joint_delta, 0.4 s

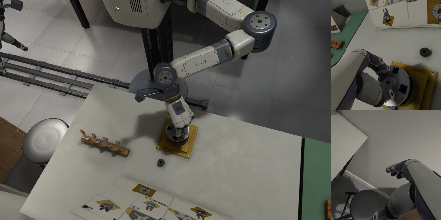R joints 96 58 -69 112 -106 91 -129, 541 -253 290, 0 0 -100, 100 0 0, 96, tips 15 -12 123, 21 106 124, 4 106 125, -13 107 122, -28 104 102. L joints 94 61 -103 115 50 -89 106, 539 337 90, 3 0 -100, -67 -74 -2, 22, tips 15 -26 124, 24 -62 126, 6 -64 125, -10 -43 56, -22 -42 51. Torso joints 628. Camera 850 448 834, -44 -21 -87, -32 94 -7

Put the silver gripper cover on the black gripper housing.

L498500499500498501502485t501488497i499508498m500504498r500500500l501501501
